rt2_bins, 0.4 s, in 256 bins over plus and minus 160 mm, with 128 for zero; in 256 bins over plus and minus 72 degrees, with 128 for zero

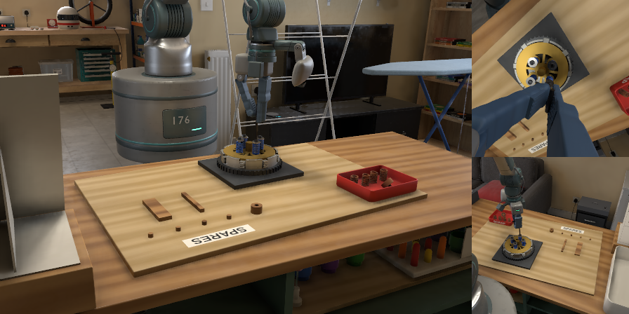R 517 40 161, 2 -4 -100, 80 60 -1, 4. Base. Camera 1462 -563 431, -82 47 -32, 49 87 1

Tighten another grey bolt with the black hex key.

0 132 128 128 128 128 43 255 128 128 128
